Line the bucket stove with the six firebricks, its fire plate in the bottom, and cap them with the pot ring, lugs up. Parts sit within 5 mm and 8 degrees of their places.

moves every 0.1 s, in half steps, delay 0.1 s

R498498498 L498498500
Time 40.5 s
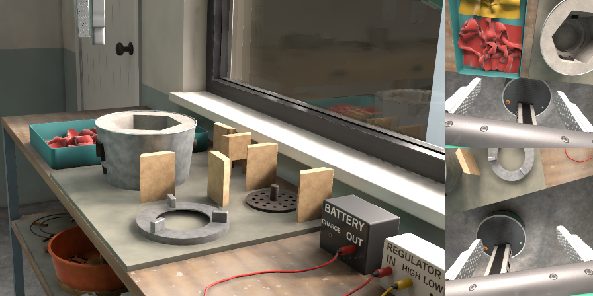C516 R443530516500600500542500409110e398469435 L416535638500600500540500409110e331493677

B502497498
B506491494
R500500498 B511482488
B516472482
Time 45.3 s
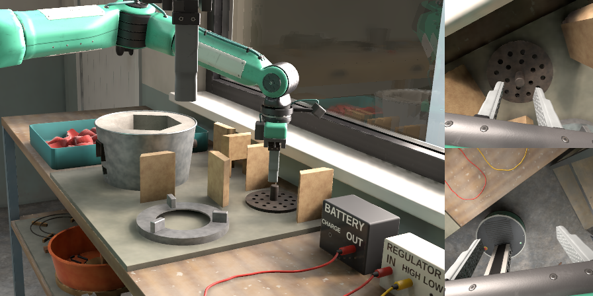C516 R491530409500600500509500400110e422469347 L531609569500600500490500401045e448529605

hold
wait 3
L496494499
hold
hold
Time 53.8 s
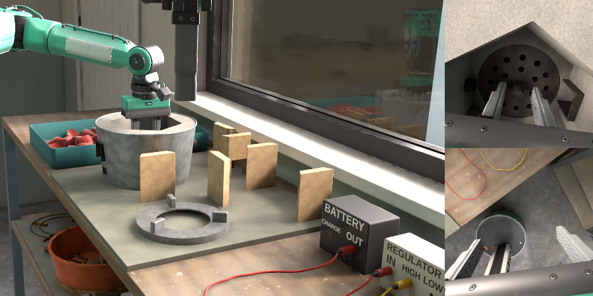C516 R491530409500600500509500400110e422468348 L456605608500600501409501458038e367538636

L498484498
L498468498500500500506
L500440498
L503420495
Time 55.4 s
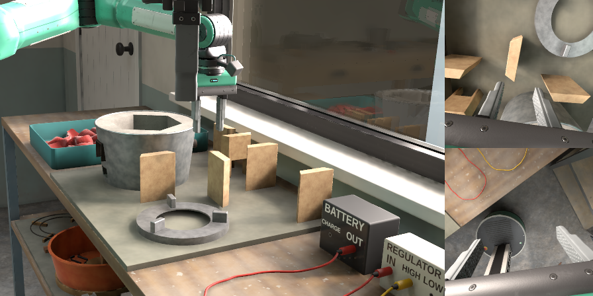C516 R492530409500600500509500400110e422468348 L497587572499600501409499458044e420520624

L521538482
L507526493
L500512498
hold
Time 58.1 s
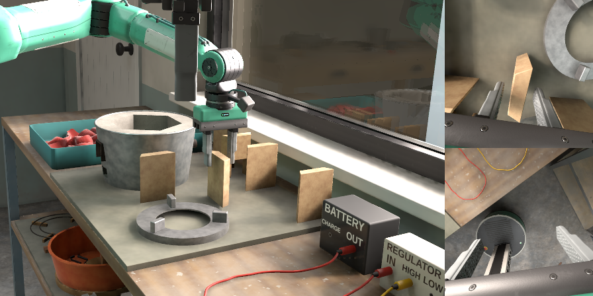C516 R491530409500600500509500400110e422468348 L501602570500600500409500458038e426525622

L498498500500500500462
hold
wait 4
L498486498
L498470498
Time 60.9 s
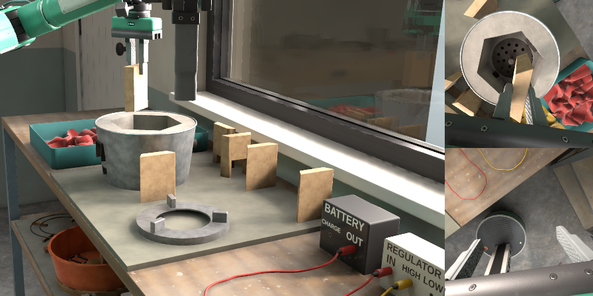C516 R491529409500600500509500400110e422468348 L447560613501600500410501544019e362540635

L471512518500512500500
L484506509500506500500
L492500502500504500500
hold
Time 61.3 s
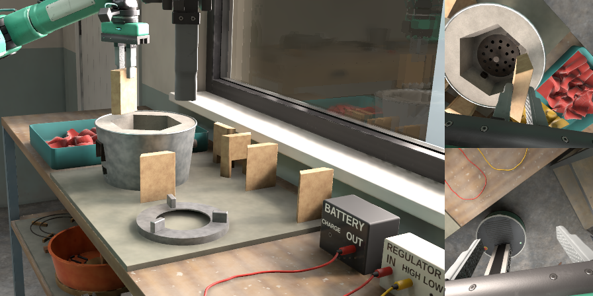C516 R491529409500600499509500400110e422468348 L442563617500600500414500551019e357543634

L498496498
L498496498
L498498498
L500504498
L500512498e504506499
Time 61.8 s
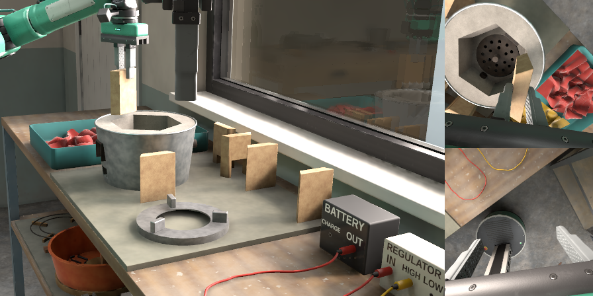C516 R491529409500600499509500400110e422468348 L442563617500600500414500551019e357543634

L500518498
L498520498500500500500
L496524499
L498526498
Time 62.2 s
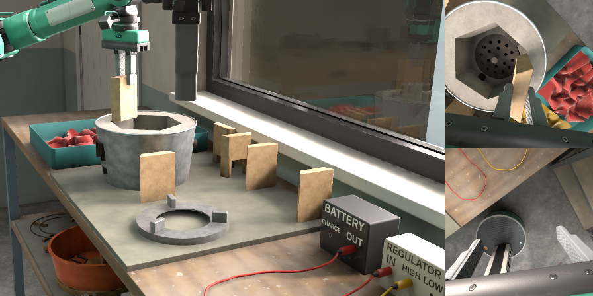C516 R491529409500600499509500400110e422468348 L442568617500600500414500551019e355545634

L498532498
L496540499
L496544499
L496544499
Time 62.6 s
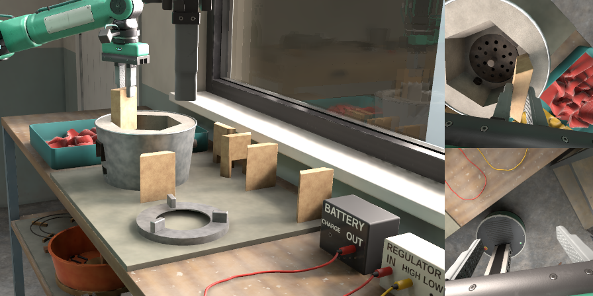C516 R491529409500600499509500400110e422468348 L442577617500600500414500551019e352546633

L498538498e491510498
L497528496
L498518498
L498512498
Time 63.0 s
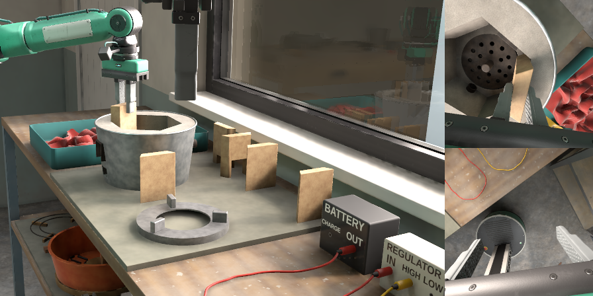C516 R491529409500600499509499400110e422468348 L442586617500600500414500551019e351548633

L498504498
hold
hold
L498498500500500500500
hold
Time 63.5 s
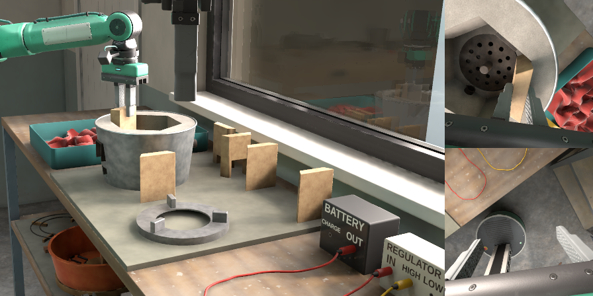C516 R491530409500600500509500400110e422468348 L442587618500600500414500551019e351547633

hold
hold
L498496498
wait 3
L498496498500500500519
L498498498
hold
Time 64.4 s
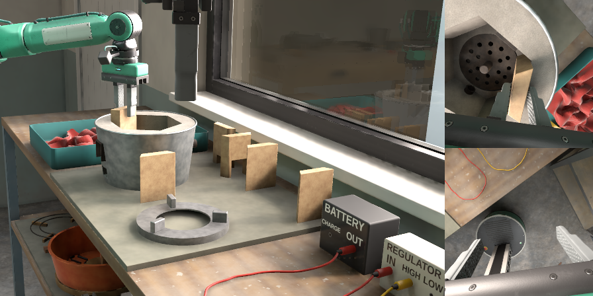C516 R491529409500600500509500400110e422468348 L442587618500600500414500551038e350547633

hold
hold
L500492498
L499484496
L499466494500502500497
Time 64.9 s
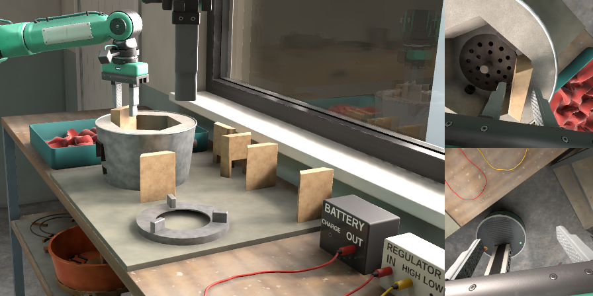C516 R491529409500600500509500400110e422468348 L442585617500600500414500551038e351547633

L502446489
L507444474500506500500
L515458454500514500500
L525476434500520500500
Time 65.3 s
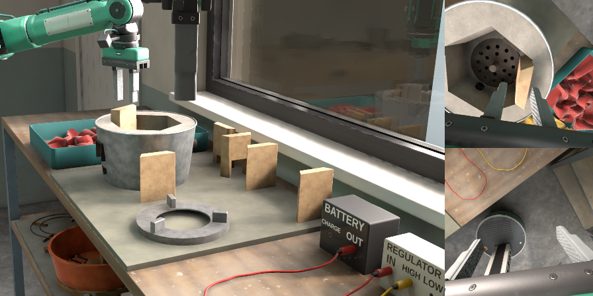C516 R491529409500600499509500400110e422468348 L444575612500600500417500556035e356544634

L532490416500522500500
L533496410500524500500
L532498408500526500500
L532498408498526500500
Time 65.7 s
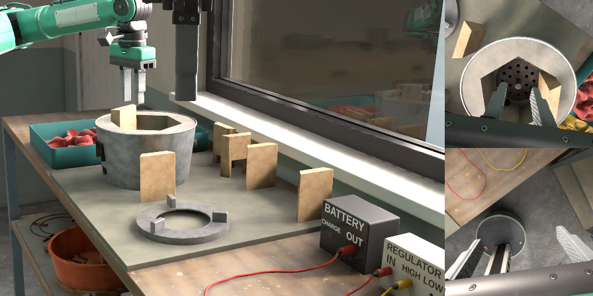C516 R491530409500600499509499400110e422468348 L451574593500600501429499571035e370536636

L534498407498526498500
L531504412500526498500e580454494
L530514418500524498500
L523524434500518500500
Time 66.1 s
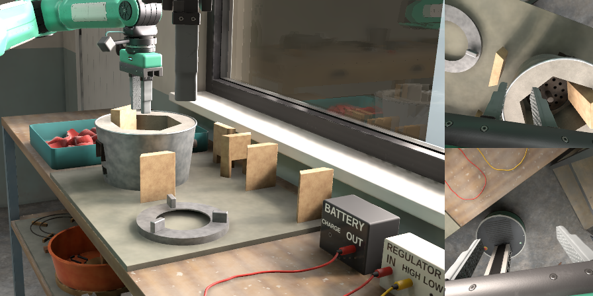C516 R491530409500600499509499400110e422468348 L458576574500600500444500583035e388526635

L515538454500512500500
L507536476500508498500
L502526489
L499514496
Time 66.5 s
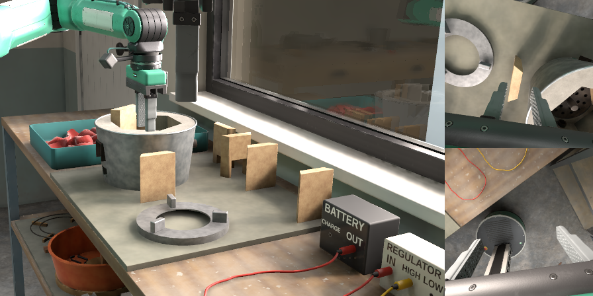C516 R491530409500600500509500400110e422468348 L461583567500600501450500586035e395525634

hold
hold
L498500498
L500508500
L502516502
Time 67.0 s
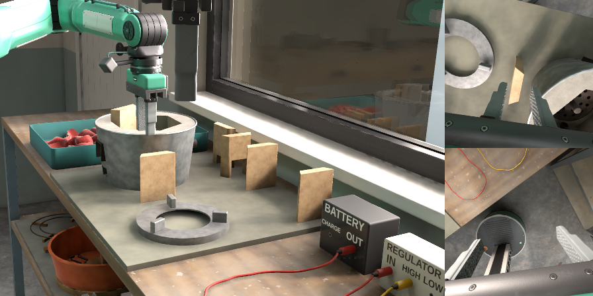C516 R491530409500600500509500400110e422468348 L461585567500600500450500586035e395525634

L504526501
L502532500
L500532500
L498532500
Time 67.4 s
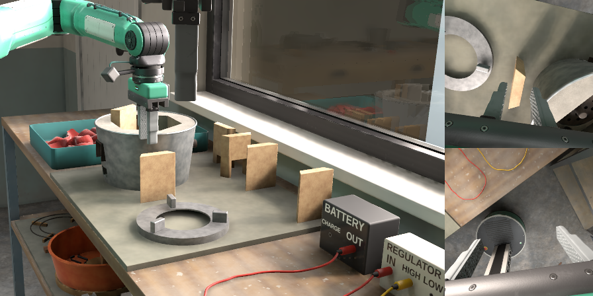C516 R491530409500600500509500400110e422468348 L462591567500600500450500586035e396527634

L498530500e506498499
L498528498
L498524498
L498522498
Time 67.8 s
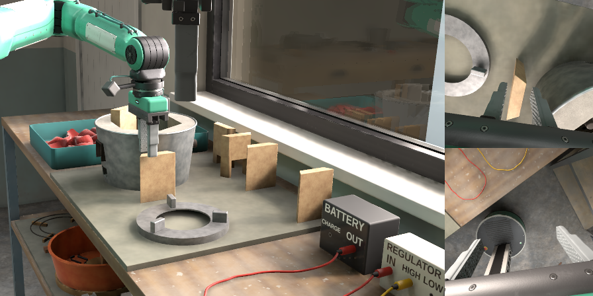C516 R491530409500600500509500400110e422469348 L462598567500600500450500586035e397527633

L498518500
L498514500
hold
L498500498
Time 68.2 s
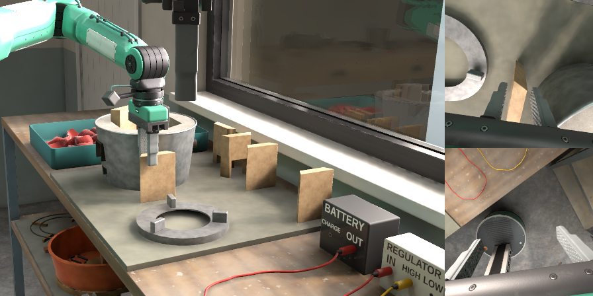C516 R491530409500600500509500400110e422469348 L462602568500600500450500586035e398528633

L498498498500500500464
hold
hold
hold
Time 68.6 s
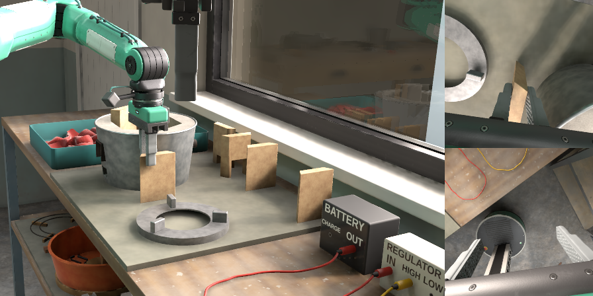C516 R491530409500600500509500400110e422469348 L462602567500600500450500586019e398528633

hold
hold
L498486498
L498470498
L500442500
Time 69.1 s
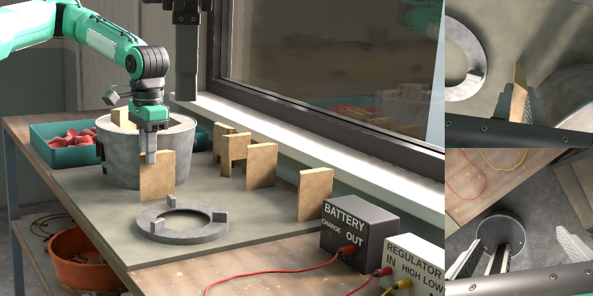C516 R492530409500600500509500400110e422469348 L462599567500600500450500586019e397528633

L500416498
L498400498
L498394498500498500500e499472496
L500392502500496500500e501468496
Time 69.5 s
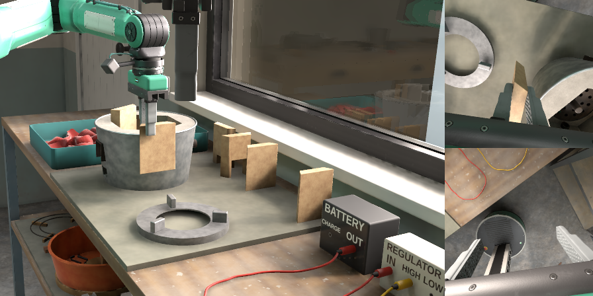C516 R491529409500600500509500400110e422468348 L462579567500600500449500586019e395524634

L499394506500492500500e499472496
L498406513500480500500e494478499
L498420521500472500500
L499448525500466500500
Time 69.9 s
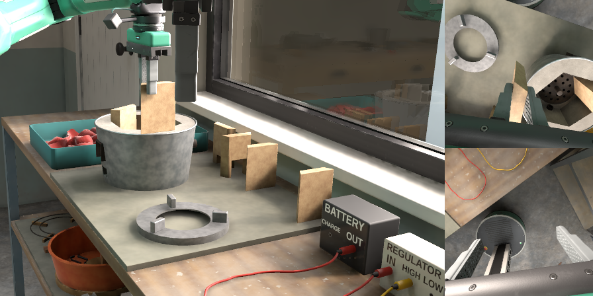C516 R491530409500600500509500400110e422468348 L462559571499600500438500578019e394519633

L499474527500464498500
L498490529502464500500
L498496529502462500500
L497498527500462500500
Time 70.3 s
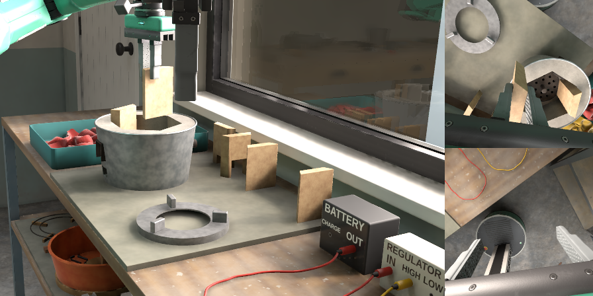C516 R491529409500600500509500400110e422468348 L462556577500600500418500558019e390521634

L497498527500464500500
L497496527500464500500
L497496525502464500500
L497496525502464500500
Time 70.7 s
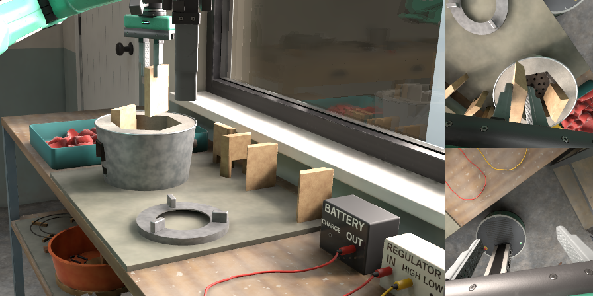C516 R491529409500600500509500400110e422468348 L462556583499600500406500533019e387523635

L499496527500464498500
L499496527500462498500
L497496527502462500500
L497496527502464500500
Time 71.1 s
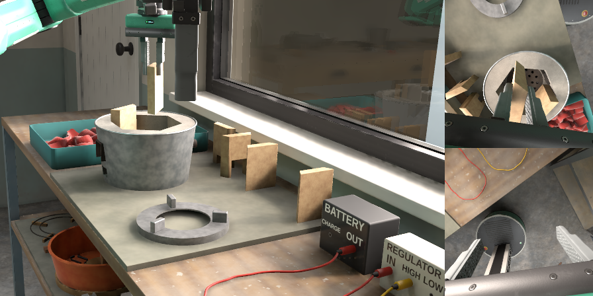C516 R491529409500600500509500400110e422468348 L462556590500600500400500504019e384526635

L497498527500464500500e488500500
L497498527500464500500
L497494527500464500500
L497496527500464500500
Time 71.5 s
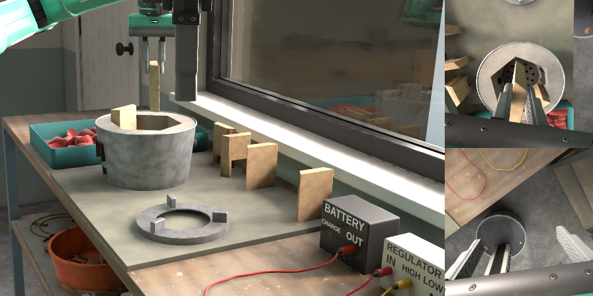C516 R491529409500600500509500400110e422468348 L462556596500600500403500477019e381527636

L497496525502464500500
L497496525502464500500
L497496527500462500500
L497496527500462500500
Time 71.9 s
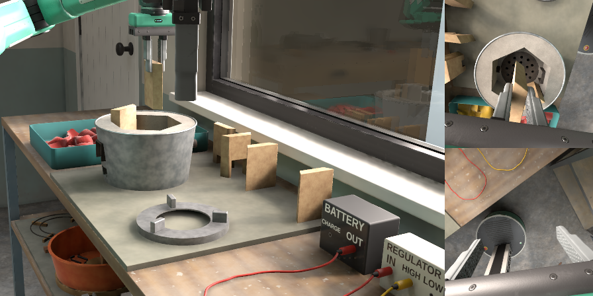C516 R491529409500600500509500400110e422468348 L462556602500600500413500450019e379529636

L497496525500464500500
L497496525500464500500
L497496525502464502500
L497496527502464502500
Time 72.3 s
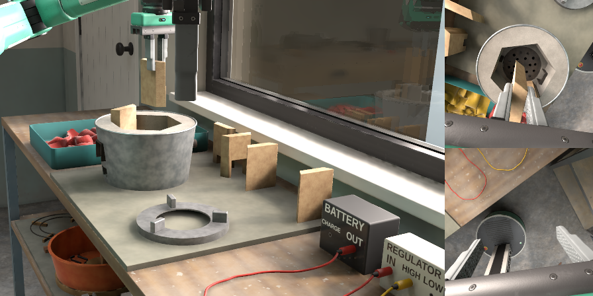C516 R491529409500600499509500400110e422468348 L462556609500600500431500428019e377530636

L499496527500464500500
L499496527500462500500
L497496525502464500500
L497496525502464500500
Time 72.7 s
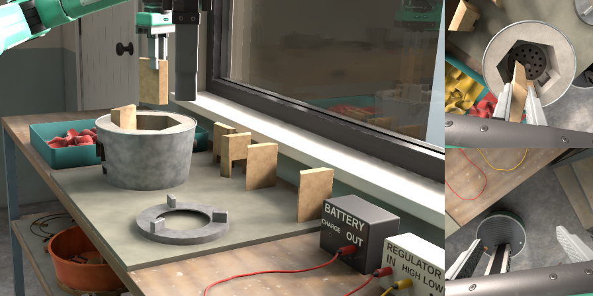C516 R491529409500600499509500400110e422468348 L462556615500600500454500411019e376531636

L497496527500464500500
L497496527500464500500
L497496525500464500500
L497494523500466500500
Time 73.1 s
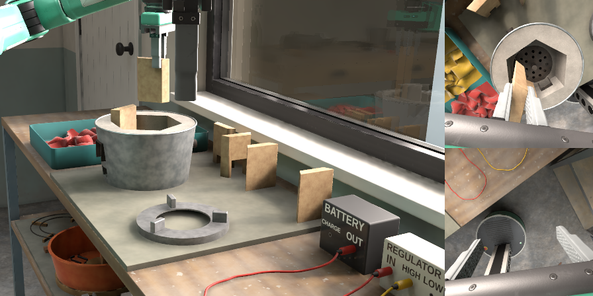C516 R491529409500600499509500400110e422468348 L462556621500600500480500402019e375532636

L498494521502470500500
L497496515502478500500
L497496507500488500500
L498496500500494500500
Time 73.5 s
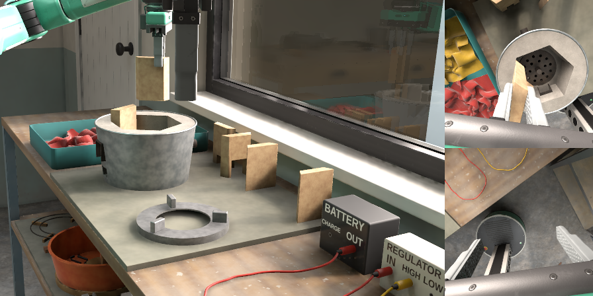C516 R491529409500600499509500400110e422468348 L462556625500600500497500400019e374533636

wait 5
L497494496
hold
L497494496
hold
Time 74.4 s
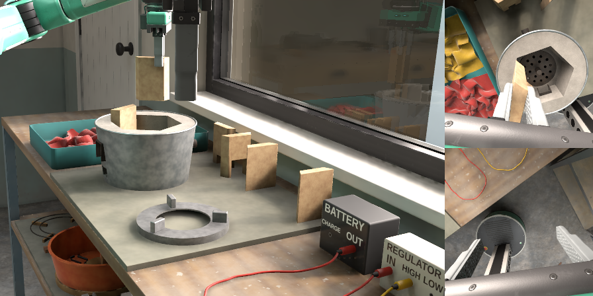C516 R491529409500600499509500400110e422468348 L462556625500600500498500400019e374532636

hold
L497504495
L494512493
L494518493
L495520495
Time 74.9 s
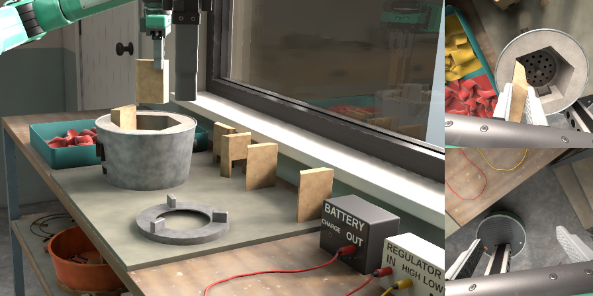C516 R491529409500600499509500400110e422468348 L461559624500600500498500400019e373533636

L495522497
L493522497
L495522497
L497522496
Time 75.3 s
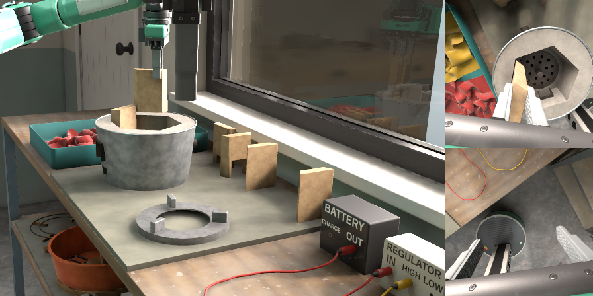C516 R491529409500600499509500400110e422468348 L461565624500600500498500400019e371535636

L497522496
L495526497
L494532499
L496538501
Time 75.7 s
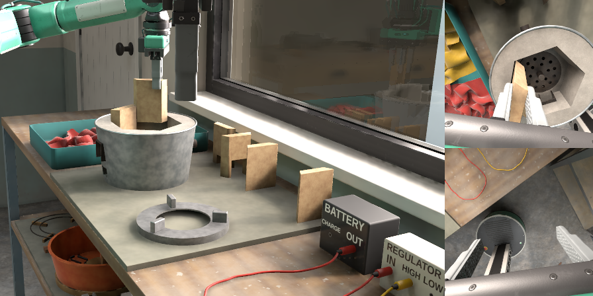C516 R491530409500600499509500400110e422468348 L461572624500600500498500400019e369536636

L496544501
L498546498
L497540496
L497530496
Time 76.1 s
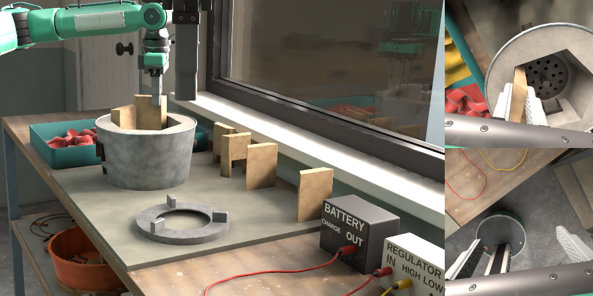C516 R491529409500600499509500400110e422468348 L460583624500600500498500400019e368537636

L498520498
L498512498
L498504498
hold
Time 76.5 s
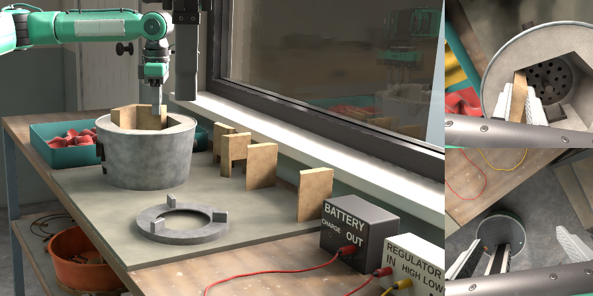C516 R491529409500600500509500400110e422468348 L460587625500600500498500400019e368538636

hold
L498498498500500500519
hold
hold
L497498496
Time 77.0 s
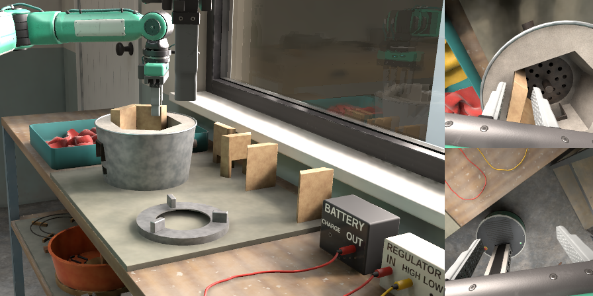C516 R491529409500600500509500400110e422468348 L460587625500600500498500400038e368538636

L497492496
L498482498
L502466498500500500505
L507452496500498500500
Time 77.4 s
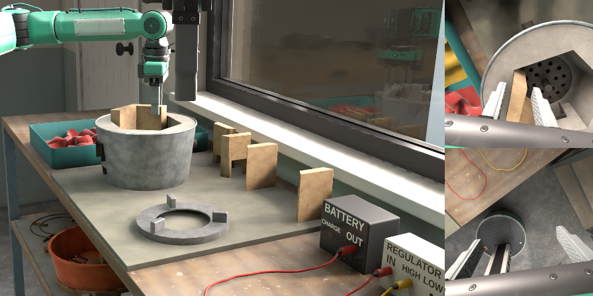C516 R491529409500600499509500400110e422468348 L460584624500600500498500400038e368537636

L524456495500492500500
L545472491500486500500
L565488487500480500500
L582494483500476500500
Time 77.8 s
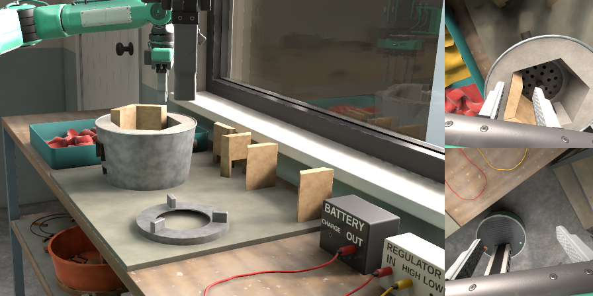C516 R491529409500600499509500400110e422468348 L468577623500600499506499400043e378533636

L593496483500472500500
L595498483502470500500e595466485
L593502483502472500500e592468479
L588510482502472498500e593476475
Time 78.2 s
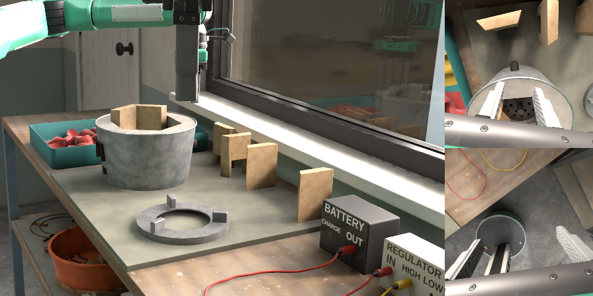C516 R492529409500600499509499400110e422468348 L489577620499600500527500404043e399526633

L582526483502474498500e584484473
L573544487500478498500
L557550491500482498500
L540552494502486500500
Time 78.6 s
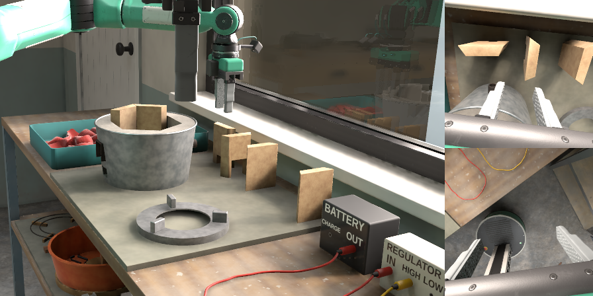C516 R491530409500600500509500400110e422468348 L506584616499600499544500410043e415524627

L522542496502492498500
L509528496
L502514498
L498504498500500500500
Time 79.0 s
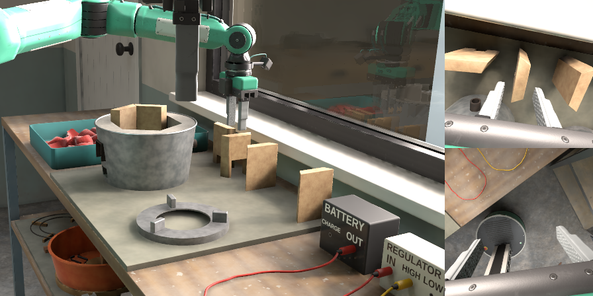C516 R491529409500600500509500400110e422468348 L511593615500600500549500413043e418527626

hold
hold
L502506498
L504516497
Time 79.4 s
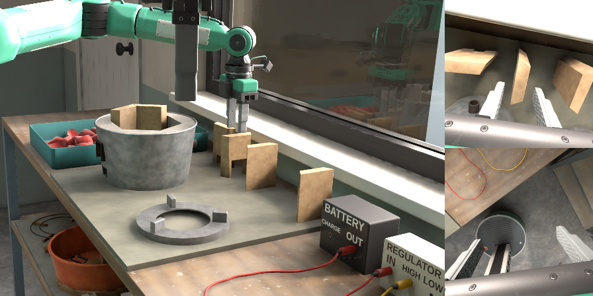C516 R491529409500600500509500400110e422468348 L511594615500600500549500413043e419527626

L502526498
L500528498
L500524498
L500516498
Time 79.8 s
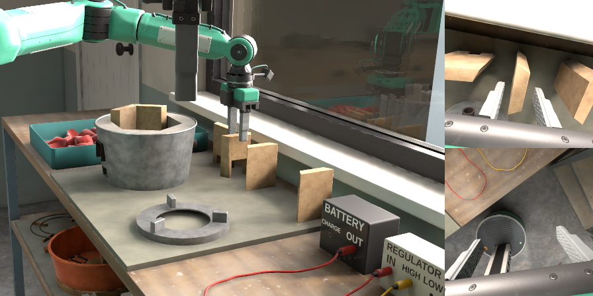C516 R491530409500600500509500400110e422468348 L512600615500600500549500413043e420529625

hold
hold
L498498498500500500460
L498498498500500500460
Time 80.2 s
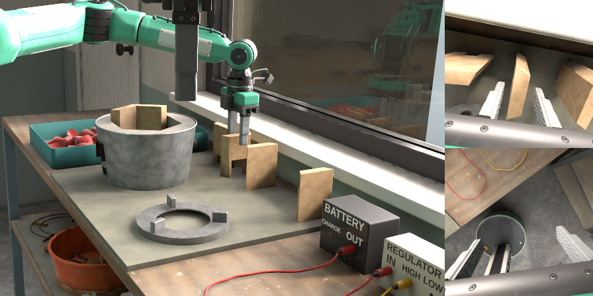C516 R491530409500600500509500400110e422468348 L512601615500600500549500413042e420530625

L498498498500500500460
L498496498500500500480
hold
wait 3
L498484498
